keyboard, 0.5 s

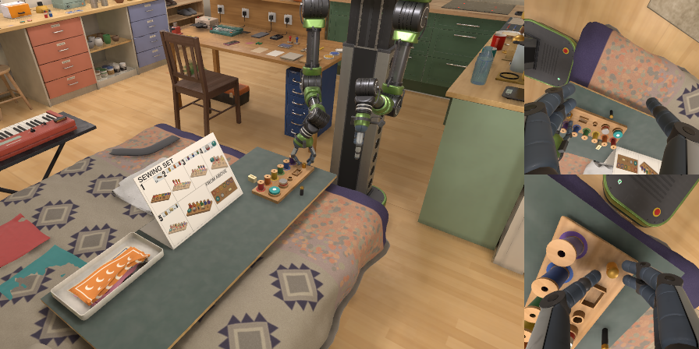R 188 990 1557, 7 100 1, 100 -7 4, 29, tips 0 -24 146, 12 22 146, -12 23 147. L 373 785 1332, -1 100 -1, -25 -1 -97, 100, tips 0 59 146, 12 -58 146, -12 -58 146. Base. Camera 1042, -1 56 83, 100 1 0

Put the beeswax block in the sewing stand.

R> r23
